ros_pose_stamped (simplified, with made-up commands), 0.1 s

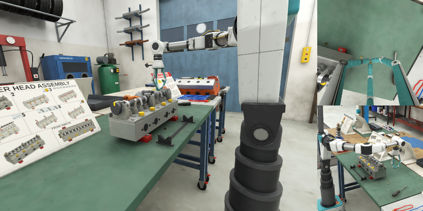R 624 -423 941, 1 0 -100, -16 -99 0, 5, tips 0 -8 199, 8 5 199, -8 5 199. Base. Camera 21 511 1083, 53 -82 -23, -84 -54 -4
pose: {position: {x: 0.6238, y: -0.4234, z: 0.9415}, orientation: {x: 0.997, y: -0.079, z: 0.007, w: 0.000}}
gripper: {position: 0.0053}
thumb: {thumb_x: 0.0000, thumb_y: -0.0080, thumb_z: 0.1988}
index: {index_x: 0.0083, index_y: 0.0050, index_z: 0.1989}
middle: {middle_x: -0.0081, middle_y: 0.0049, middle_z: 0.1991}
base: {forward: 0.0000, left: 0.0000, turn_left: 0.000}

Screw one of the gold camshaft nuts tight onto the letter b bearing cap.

pose: {position: {x: 0.5934, y: -0.3631, z: 0.9717}, orientation: {x: 0.991, y: 0.135, z: 0.003, w: -0.003}}
gripper: {position: 0.0000}
thumb: {thumb_x: 0.0000, thumb_y: 0.0004, thumb_z: 0.1952}
index: {index_x: -0.0029, index_y: -0.0022, index_z: 0.1941}
middle: {middle_x: 0.0037, middle_y: -0.0022, middle_z: 0.1943}
base: {forward: -0.0001, left: -0.0001, turn_left: 0.000}
